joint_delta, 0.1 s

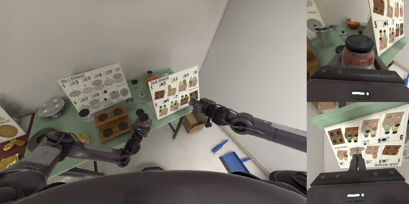R joints 42 86 -77 125 4 -28 80, 519 -277 982, 84 18 -52, -21 98 0, 3. L joints 44 29 -122 89 67 -35 -126, 485 41 825, 92 -30 -27, -31 -95 0, 87. Torso joints 779. Base. Head -3 52. Camera 128 -5 1483, 62 -3 -78, -5 -100 0

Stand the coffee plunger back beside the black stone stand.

R500500500500499500501497 L501500500500493498504523 B500500500
